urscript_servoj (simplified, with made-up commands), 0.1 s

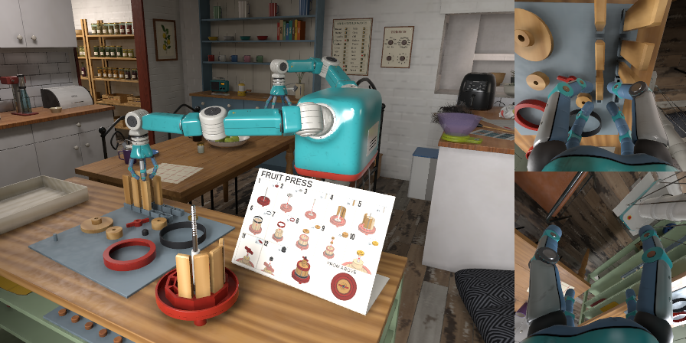R joints 103 78 -82 115 -67 90 147, 394 -281 318, 0 0 -100, 0 100 0, 126, tips 0 -73 123, 72 0 123, 0 72 123, -72 0 123. L joints 77 41 -51 20 -108 92 -58, 614 459 164, 0 -1 -100, 64 -77 1, 32, tips 0 23 123, 23 0 123, 0 -23 123, -23 0 123. Torso joints 513. Base. Camera -384 1484 632, 43 -85 -31, -89 -45 0
right: servoj([1.7911, 1.3608, -1.4243, 1.9998, -1.1668, 1.5747, 2.5716])
right: rq_move(0)
right: set_thumb([0.000, -0.073, 0.123])
right: set_index([0.072, 0.000, 0.123])
right: set_middle([0.000, 0.072, 0.123])
right: set_ring([-0.072, 0.000, 0.123])
left: servoj([1.3455, 0.7236, -0.8902, 0.3549, -1.8801, 1.6056, -1.0153])
left: rq_move(190)
left: set_thumb([0.000, 0.023, 0.123])
left: set_index([0.023, 0.000, 0.123])
left: set_middle([0.000, -0.023, 0.123])
left: set_ring([-0.023, 0.000, 0.123])
set_torso([0.513])
set_base([0.000, 0.000, 0.0000])

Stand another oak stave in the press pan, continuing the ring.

left: servoj([1.3302, 0.7137, -0.8941, 0.3485, -1.8816, 1.5786, -1.0253])
left: set_thumb([0.000, 0.023, 0.122])
left: set_index([0.024, 0.000, 0.123])
left: set_middle([0.000, -0.024, 0.123])
left: set_ring([-0.022, 0.000, 0.123])
